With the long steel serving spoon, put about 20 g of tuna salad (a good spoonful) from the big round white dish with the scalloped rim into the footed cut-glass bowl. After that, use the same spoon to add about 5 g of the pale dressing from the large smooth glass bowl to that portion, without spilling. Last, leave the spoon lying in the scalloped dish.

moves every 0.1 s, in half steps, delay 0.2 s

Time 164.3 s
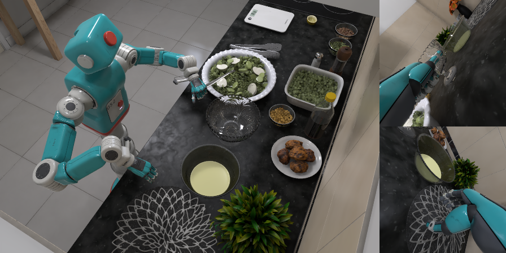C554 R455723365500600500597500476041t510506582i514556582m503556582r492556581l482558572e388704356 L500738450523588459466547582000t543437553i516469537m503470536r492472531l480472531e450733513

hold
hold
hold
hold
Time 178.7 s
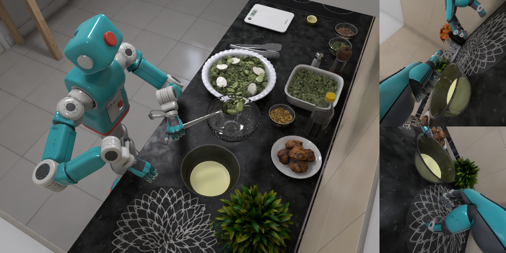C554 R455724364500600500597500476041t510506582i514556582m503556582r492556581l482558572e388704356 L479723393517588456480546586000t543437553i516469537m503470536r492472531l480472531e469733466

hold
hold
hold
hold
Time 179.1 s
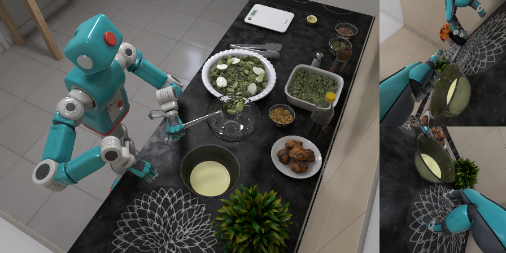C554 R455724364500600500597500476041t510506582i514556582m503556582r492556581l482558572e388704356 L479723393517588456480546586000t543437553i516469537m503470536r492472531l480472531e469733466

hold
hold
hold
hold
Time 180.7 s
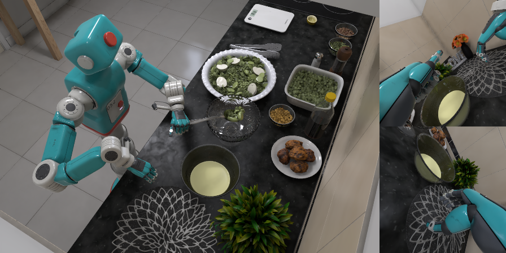C554 R455724364500600500597500476041t510506582i514556582m503556582r492556581l482558572e388704356 L480710390486579441457549576000t543437553i516469537m503470536r492472531l480472531e471729462

L530436504482492531500e514468491
L534436505482490531500e516464496
L537438508480490531500e514466497
L540442511480490531500
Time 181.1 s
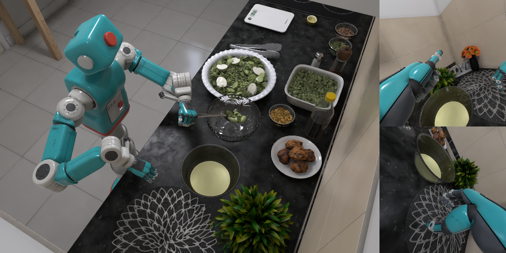C554 R455724364500600500597500476041t510506582i514556582m503556582r492556581l482558572e388704356 L486697389472566430442546567000t543437553i516469537m503470536r492472531l480472531e475723461

L545444516480490529500
L548444520480490529500
L551446525478490530500
L554450529478490528500
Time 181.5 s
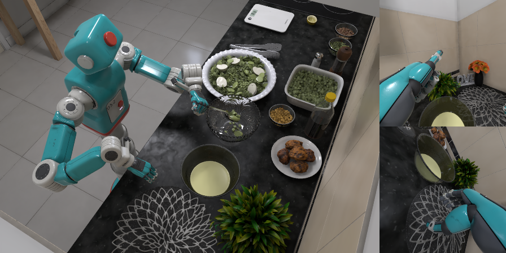C554 R455724364500600500597500476041t510506582i514556582m503556582r492556581l482558572e387704356 L495684391465548420428540556000t543437553i516469537m503470536r492472531l480472531e477717460

L554454531478488528500
L555458535478488528500r499497499
L556464537478490528500
L556468540478490528500
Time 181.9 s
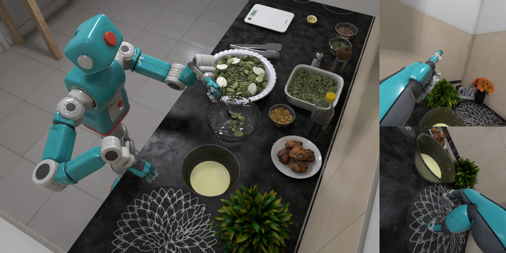C554 R455724365500600500597500476041t510506582i514556582m503556582r492556581l482558572e387704356 L506674396463527411416531544000t543437553i516469537m503470536r492472532l480472531e478712460

L555470545476490528500
L554474547475490526500
L550480548477492526500
L542486542480494521500
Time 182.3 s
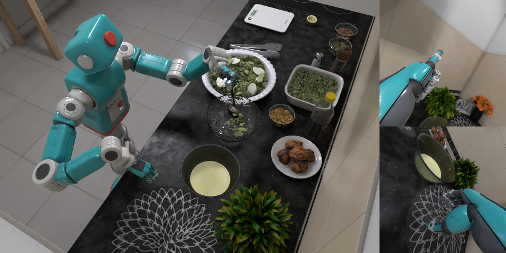C554 R455724365500600500597500476041t510506582i514556582m503556582r492556581l482558572e387704356 L519667404466503406408520534000t543437553i516469537m503470536r491472532l480472531e480708461

L530490532485494516500
L515496521492496508500
L505498511495498505500
hold
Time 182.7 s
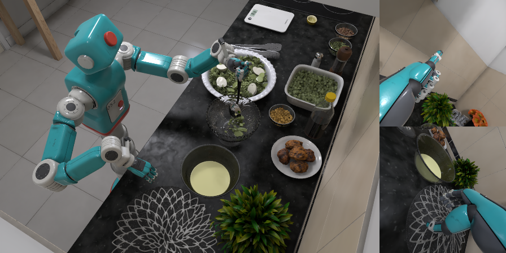C554 R455724365500600500597500476041t510506582i514556582m503556582r492556581l482558572e387704356 L528664411471487405405511528000t543437553i516469537m503470536r491472532l480472531e481705463

Lt499500500
hold
L497498503t499500500
Lt497499500
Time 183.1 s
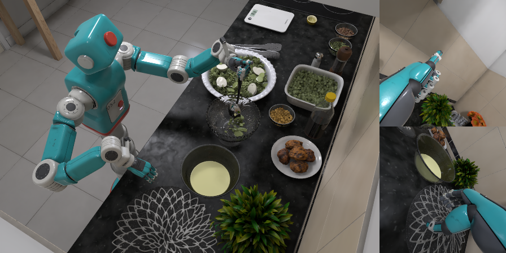C554 R455724365500600500597500476041t510506582i514556582m503556582r492556581l482558572e387704356 L528664411471485405404510528000t542436552i516469537m503470536r491472532l480472531e481705463

Lt496498499
Lt496498499
Lt497499499
hold
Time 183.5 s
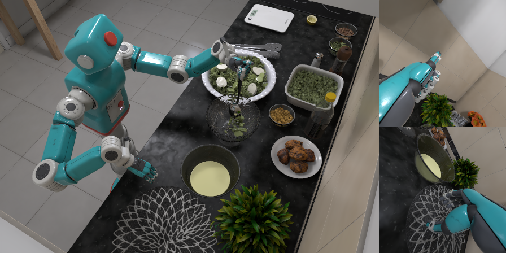C554 R455724365500600500597500476041t510506582i514556582m503556582r492556581l482558572e387704356 L528664411471485405404510528000t539435552i516469537m503470536r491472532l480472531e481705463

L493500504t498499500
hold
hold
hold
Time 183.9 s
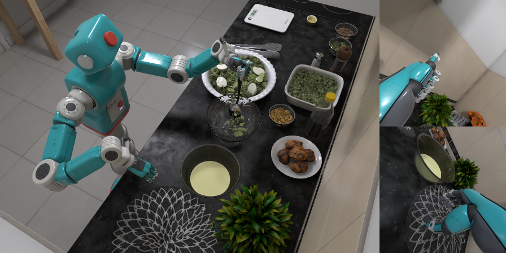C554 R455724365500600500597500476041t510506582i514556582m503556582r492556581l482558572e387704356 L528664412471485405404510528000t536434551i516469537m503470536r491472532l480472531e481705463

hold
hold
hold
hold
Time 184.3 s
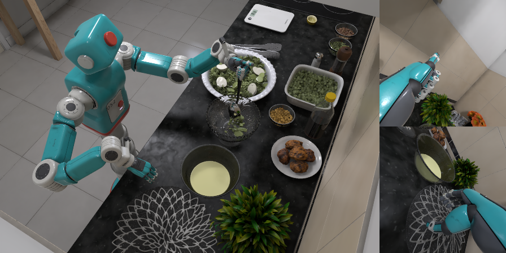C554 R455724365500600500597500476041t510506582i514556582m503556582r492556581l482558572e387704356 L528664412471485405404510528000t536434551i516469537m503470536r491472532l480472531e481705463

hold
hold
hold
hold
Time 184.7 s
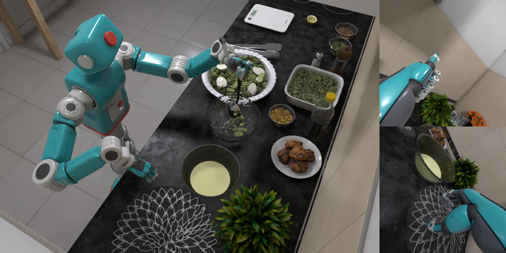C554 R455724365500600500597500476041t510506582i514556582m503556582r492556581l482558572e387704356 L528664412471485405404510528000t536434551i516469537m503470536r491472532l480472531e481705463

hold
hold
hold
hold
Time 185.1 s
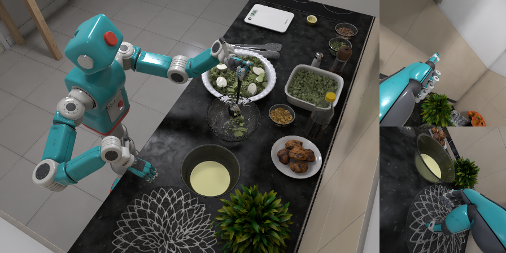C554 R455724365500600500597500476041t510506582i514556582m503556582r492556581l482558572e387704356 L528664412471485405404510528000t536434551i516469537m503470536r491472532l480472531e481705463

hold
hold
hold
hold
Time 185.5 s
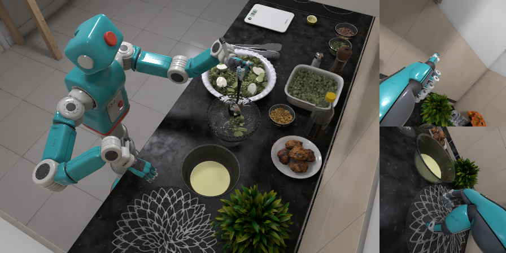C554 R455724365500600500597500476041t510506582i514556582m503556582r492556581l482558572e387704356 L528664412471485405404510528000t536434551i516469537m503470536r491472532l480472531e481705463

hold
hold
R498496498504502499500 L489496496503502497500
R496494493510504498500 L479492488506504492500
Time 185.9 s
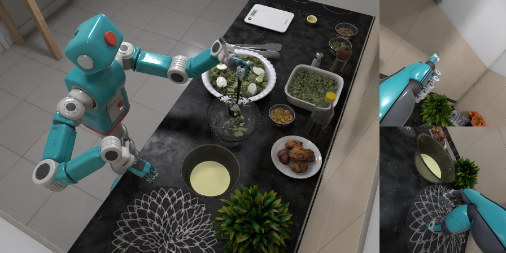C554 R455724365500600500597500476041t510506582i514556582m503556582r492556581l482558572e387704356 L528664412471485405404510528000t536434551i516469537m503470536r491472532l480472531e481705463

R494488485518508496500 L464488477513506487500
R495484479523512493500 L450486468518508480500
R494482473529514491500 L438486463521512475500
R493482471533516492500 L434488462523514474500
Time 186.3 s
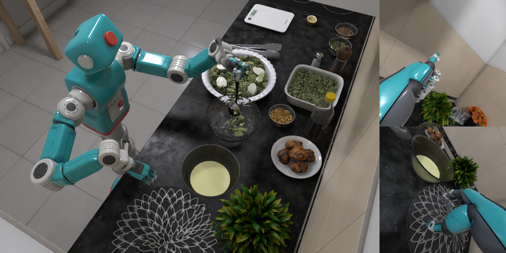C554 R455722362502600509596500472041t510506582i514556582m503556582r492556581l482558572e386704356 L523662408467494406406514531000t536434551i516469537m503470536r491472532l480472531e480704462

R493482469535516492500 L430494465522514472500
R493482469535516492500 L429498469522514470500e500490500
R493482471533516490500 L429504477520516471500e502492502
R494480473533516490500 L429510487518518471500e501500504
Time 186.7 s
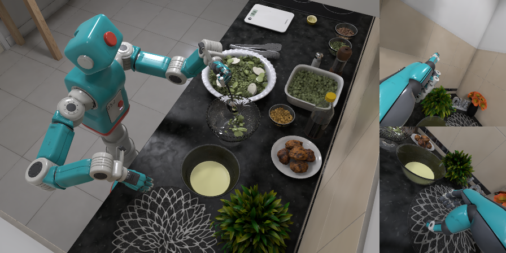C554 R454718356510594532592503462041t510506582i514556582m503556582r492556581l482558572e383703356 L509661399460515410414526543000t536434551i516469537m503470536r491472532l480472531e480703459

R493480471533516492500 L427516494516520470500e500508498
R493482471533516492500 L427520496516520470500
R493484471535516492500 L430522500518522469500
R493482471535516492500 L433524501516522470500
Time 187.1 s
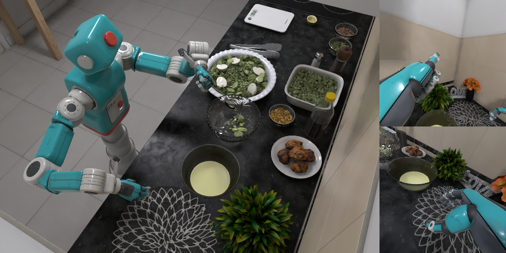C554 R453714350521583552588508453041t510506582i514556582m503556582r492556581l482558572e382702356 L495665396454535418427537557000t536434551i516469537m503470536r491472532l480472531e480703460

R494482473533516492500 L433530501516522472500
R494482473533516490500 L432534497514522472500
R494484475531514491500 L431536487510524473500
R495488479527512494500 L429540475506528474500e495508489
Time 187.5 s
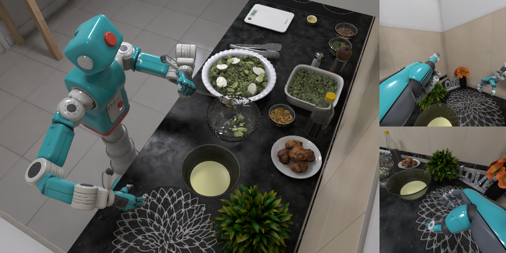C554 R452710343532566568583515446041t510506582i514556582m503556582r492556581l482558572e383703356 L481671395452554431445543572000t536434551i516469537m503470536r491472532l480472531e480705460

R497490486521510495500 L428544465505532476500e496502491
R496492493514506497500 L429546461503532477500e498494492
R496496499506504499500 L433548460503532479500e497490486
L440552462503532479500e494496481
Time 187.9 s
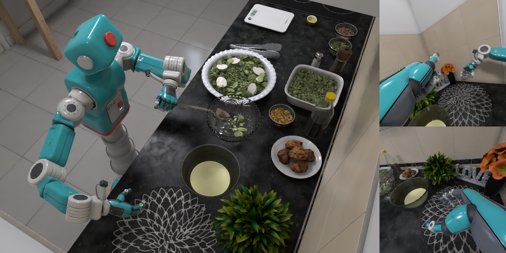C554 R452708339541551576579522443041t510506582i514556582m503556582r492556581l482558572e384703356 L466680389450566444469547583000t536434551i516469537m503470536r491472532l480472531e479707459

R499498504 L453558466502530481500e488510474
R499498504 L465568471500528484500e484526475
L481578478499522488500
L494584483500518492500
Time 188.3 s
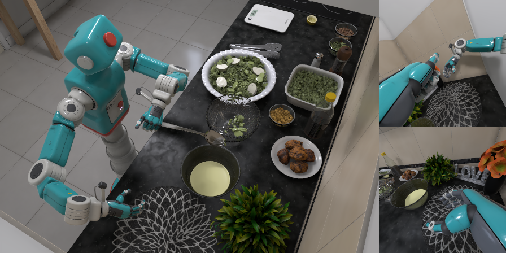C554 R452707338542550576578523442041t510506582i514556582m503556582r492556581l482558572e384704356 L455692381449574456495548587000t536434551i516469537m503470536r491472532l480472531e478707455

L502584489501512494500
L503580495499508496500
L504572501
L505562503
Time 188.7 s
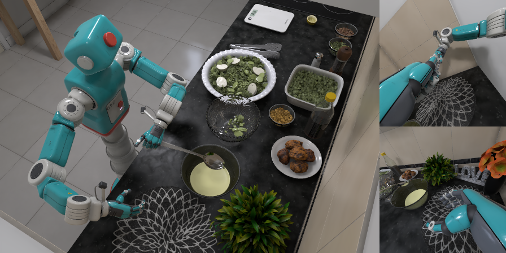C554 R452707338541550576578523442041t510506582i514556582m503556582r492556581l482558572e384703356 L454710377448576462507548587000t536434551i516469537m503470536r491472532l480472531e474716453

L503544503
L501528504
hold
L498502502500500498500
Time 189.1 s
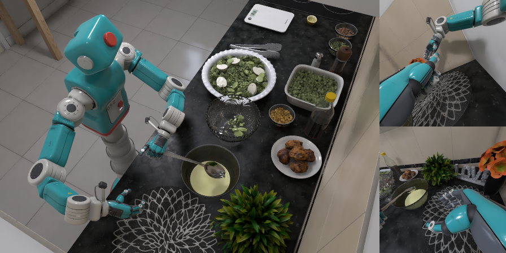C554 R452707338541550576578523442041t510506582i514556582m503556582r492556581l482558572e384703356 L455722377447576462508549587000t536434551i516469537m503470536r491472532l480472531e472723455

hold
hold
L499498504500500498500
hold
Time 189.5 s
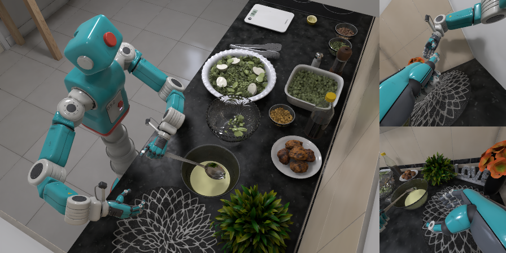C554 R452707338541550576578523442041t510506582i514556582m503556582r492556581l482558572e384703356 L455723377448576462508549587000t536434551i516469537m503470536r491472532l480472531e471724455

hold
R500498508 L501496504
hold
hold
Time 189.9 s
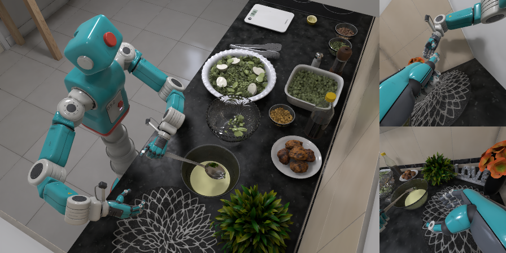C554 R452707338541550576578523442041t510506582i514556582m503556582r492556581l482558572e384703356 L455723377448577462509549587000t536434551i516469537m503470536r491472532l480472531e471724455

R497500505 L499498504
hold
hold
hold
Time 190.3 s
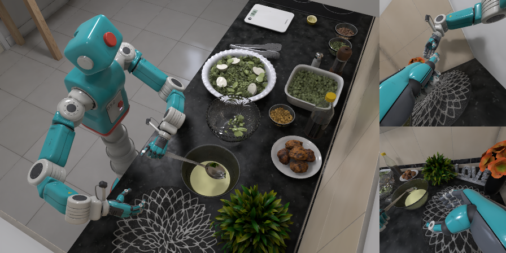C554 R452707339542550576578523442041t510506582i514556582m503556582r492556581l482558572e384703356 L455723377448577462509549587000t536434551i516469537m503470536r491472532l480472531e471724455

hold
hold
hold
hold
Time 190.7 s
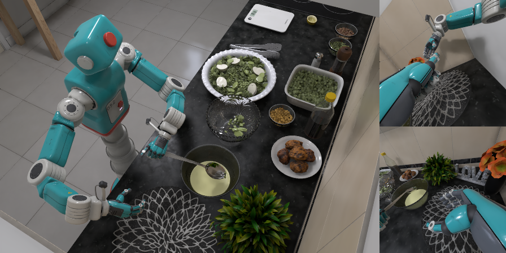C554 R452707339541550576578523442041t510506582i514556582m503556582r492556581l482558572e384703356 L455723377448577462509549587000t536434551i516469537m503470536r491472532l480472531e471724455

hold
hold
hold
hold
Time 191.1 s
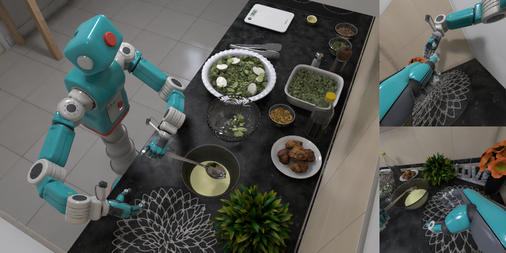C554 R452707339541550576578523442041t510506582i514556582m503556582r492556581l482558572e384703356 L455723377448577462509549587000t536434551i516469537m503470536r491472532l480472531e471724455

hold
hold
hold
hold
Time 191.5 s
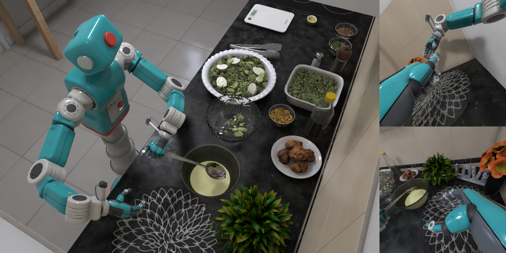C554 R452707339541550576578523442041t510506582i514556582m503556582r492556581l482558572e384703356 L455723377448577462509549587000t536434551i516469537m503470536r491472532l480472531e471724455

hold
hold
hold
hold
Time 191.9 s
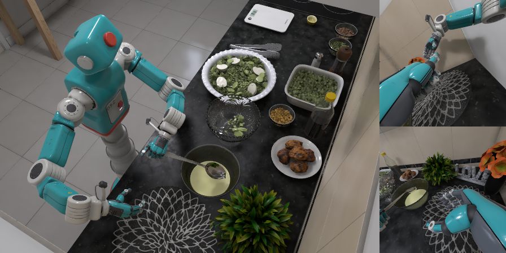C554 R452707339541550576578523442041t510506582i514556582m503556582r492556581l482558572e384703356 L455723377448577462509549587000t536434551i516469537m503470536r491472532l480472531e471724455

hold
hold
hold
hold
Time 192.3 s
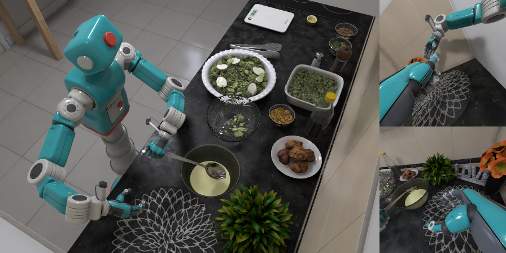C554 R452707339541550576578523442041t510506582i514556582m503556582r492556581l482558572e384703356 L455723377448577462509549587000t536434551i516469537m503470536r491472532l480472531e471724455

hold
hold
hold
hold
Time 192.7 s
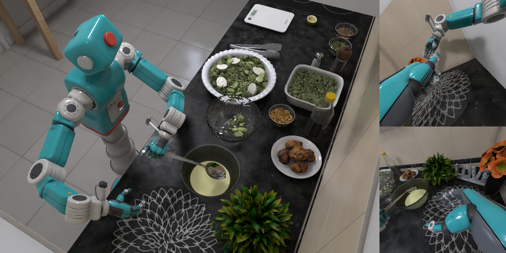C554 R452707339541550576578523442041t510506582i514556582m503556582r492556581l482558572e384703356 L455723377448577462509549587000t536434551i516469537m503470536r491472532l480472531e471724455

hold
hold
hold
hold
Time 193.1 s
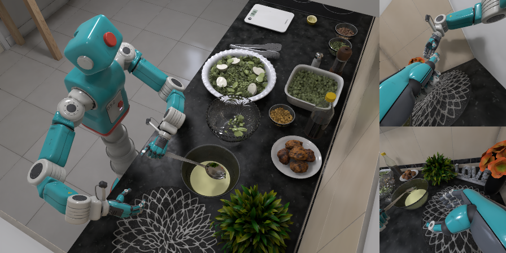C554 R452707339541550576578523442041t510506582i514556582m503556582r492556581l482558572e384703356 L455723377448577462509549587000t536434551i516469537m503470536r491472532l480472531e471724455

hold
hold
hold
hold
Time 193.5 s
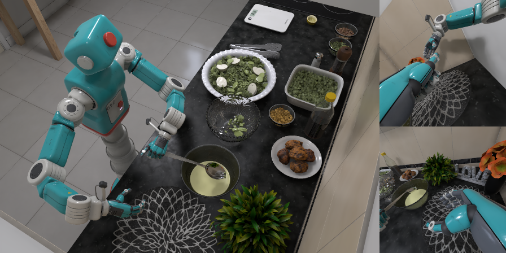C554 R452707339541550576578523442041t510506582i514556582m503556582r492556581l482558572e384703356 L455723377448577462509549587000t536434551i516469537m503470536r491472532l480472531e471724455

hold
hold
hold
hold
